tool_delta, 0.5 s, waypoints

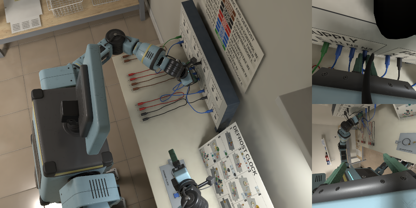R 57 1235 325, -23 55 81, 38 81 -45, 110. L 170 1500 838, 56 81 16, 29 -2 -96, 11. Base. Camera 1623, -2 91 42, 100 2 0

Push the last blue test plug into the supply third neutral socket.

R500500500 L496501495501499500512 B500500500
